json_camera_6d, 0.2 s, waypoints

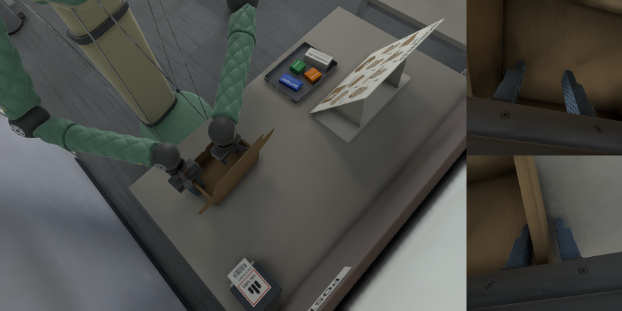R -127 125 940, 40 59 70, -65 72 -23, 30. L -15 2 964, 9 37 93, -66 72 -22, 50. Base. Camera 929, -9 -37 -93
{"right": {"position": [-0.127, 0.125, 0.940], "rotation": [0.640, 0.366, -0.675, -0.653, 0.723, -0.227], "gripper": 0.030}, "left": {"position": [-0.015, 0.002, 0.964], "rotation": [0.744, 0.594, -0.305, -0.662, 0.717, -0.219], "gripper": 0.050}, "base": [0.000, 0.000, 0.000]}

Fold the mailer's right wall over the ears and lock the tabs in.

{"right": {"position": [-0.129, 0.113, 0.909], "rotation": [0.619, 0.353, -0.702, -0.660, 0.718, -0.221], "gripper": 0.030}, "left": {"position": [-0.009, -0.040, 0.903], "rotation": [0.746, 0.591, -0.305, -0.660, 0.719, -0.221], "gripper": 0.038}, "base": [0.000, 0.000, 0.000]}
